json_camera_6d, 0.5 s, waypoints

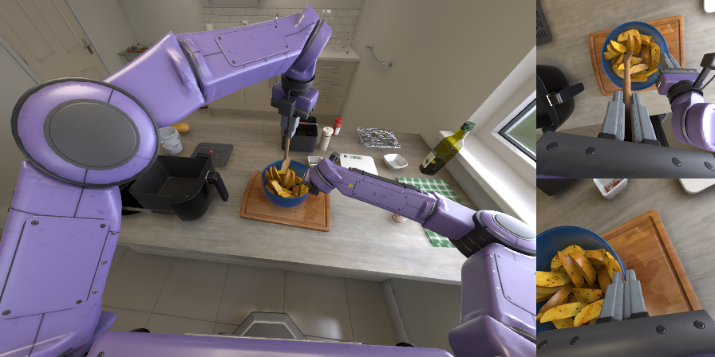R 168 24 680, 6 16 99, 92 38 -12, 4. L 56 -132 493, -4 54 84, 86 45 -25, 11. Base. Head 2 48. Camera 640, 0 -67 -74
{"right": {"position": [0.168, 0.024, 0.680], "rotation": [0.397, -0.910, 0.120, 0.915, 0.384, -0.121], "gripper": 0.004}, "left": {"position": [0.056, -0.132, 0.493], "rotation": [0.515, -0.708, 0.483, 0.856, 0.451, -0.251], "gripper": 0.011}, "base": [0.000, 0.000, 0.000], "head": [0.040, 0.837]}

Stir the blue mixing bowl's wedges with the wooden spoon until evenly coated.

{"right": {"position": [0.169, 0.024, 0.680], "rotation": [0.398, -0.910, 0.117, 0.916, 0.386, -0.111], "gripper": 0.031}, "left": {"position": [0.056, -0.131, 0.493], "rotation": [0.515, -0.708, 0.483, 0.856, 0.451, -0.251], "gripper": 0.000}, "base": [0.000, 0.000, -0.001], "head": [0.041, 0.836]}
